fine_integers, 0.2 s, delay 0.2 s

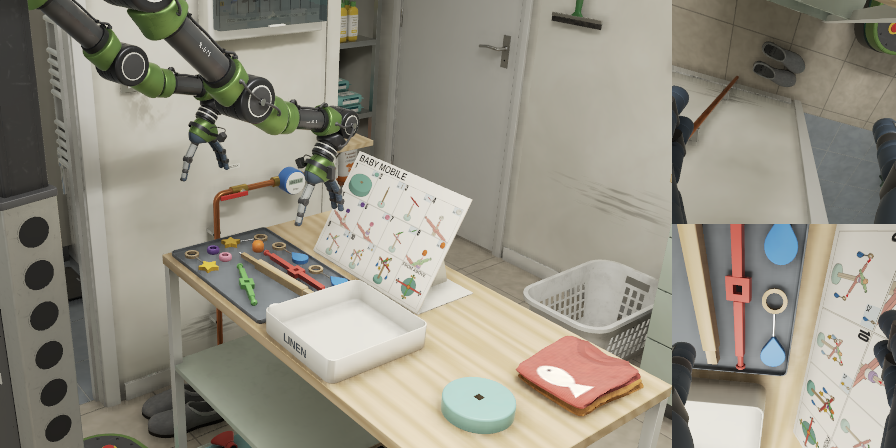R 600 -219 165, 0 0 -100, 100 0 0, 126, tips 0 -75 146, 12 74 147, -12 74 147. L 600 223 164, 0 0 -100, -100 0 0, 126, tips 0 75 145, 12 -74 147, -12 -74 147. Base. Camera -818 -1473 964, 70 59 -40, 66 -75 3
60041,-21925,16519,-22213,-22215,66,12610,0,-7484,14559,1151,7362,14674,-1152,7362,14674,60000,22277,16367,22193,-22186,13,12610,0,7519,14543,1151,-7410,14652,-1152,-7410,14652,0,0,0

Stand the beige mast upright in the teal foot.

60052,-21967,16506,-22203,-22203,41,12610,0,-7483,14560,1152,7360,14675,-1152,7360,14675,59992,22187,16409,22198,-22195,-24,12610,0,7519,14542,1151,-7410,14652,-1152,-7410,14652,150,870,638
